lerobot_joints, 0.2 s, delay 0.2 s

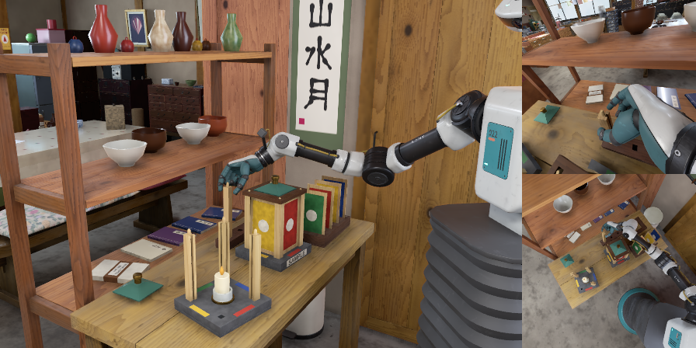R joints 32 44 70 58 -53 36, 613 -515 191, 44 55 -71, 78 -62 0, 26, tips 15 18 124, 15 74 126, 6 44 74, -10 40 66, -21 39 60. Torso joints 378. Base. Camera 708 882 640, -13 -95 -27, -99 14 1
{"j1.pos": 31.7, "j2.pos": 44.3, "j3.pos": 70.5, "j4.pos": 57.7, "j5.pos": -53.0, "j6.pos": 36.3, "grip.pos": 27, "thumb_x.pos": 14.9, "thumb_y.pos": 17.9, "thumb_z.pos": 124.4, "index_x.pos": 15.0, "index_y.pos": 74.3, "index_z.pos": 125.5, "middle_x.pos": 6.4, "middle_y.pos": 43.6, "middle_z.pos": 73.9, "ring_x.pos": -9.9, "ring_y.pos": 40.1, "ring_z.pos": 66.0, "little_x.pos": -21.4, "little_y.pos": 38.6, "little_z.pos": 59.8, "t1.pos": 377.7, "forward.pos": 0.0, "left.pos": 0.0, "turn_left.pos": 0.0}

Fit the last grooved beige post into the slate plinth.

{"j1.pos": 31.9, "j2.pos": 43.8, "j3.pos": 70.1, "j4.pos": 57.2, "j5.pos": -52.8, "j6.pos": 36.1, "grip.pos": 18, "thumb_x.pos": 15.0, "thumb_y.pos": 23.7, "thumb_z.pos": 124.4, "index_x.pos": 15.1, "index_y.pos": 65.2, "index_z.pos": 125.6, "middle_x.pos": 6.4, "middle_y.pos": 43.7, "middle_z.pos": 73.7, "ring_x.pos": -9.9, "ring_y.pos": 40.2, "ring_z.pos": 66.0, "little_x.pos": -21.0, "little_y.pos": 39.1, "little_z.pos": 59.5, "t1.pos": 377.7, "forward.pos": 0.1, "left.pos": 0.1, "turn_left.pos": 0.0}
